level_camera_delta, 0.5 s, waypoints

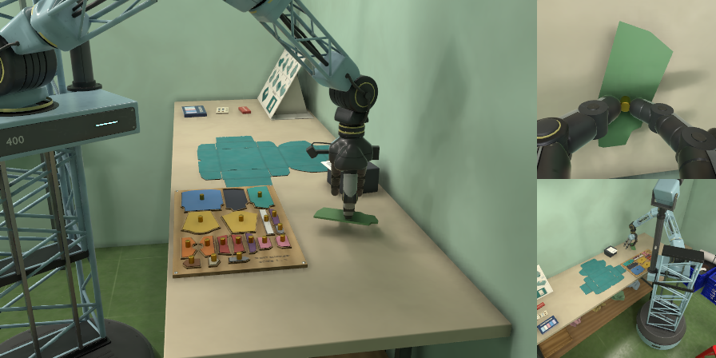R 191 522 1179, 1 100 -1, 10 1 99, 7, tips 0 -18 176, 30 103 173, 0 13 178, -30 102 173. Base. Camera 582, 0 36 93, 100 0 0

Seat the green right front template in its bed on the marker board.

R372500581501556501493t500509496i500491504m500486494r500494502 B500500500
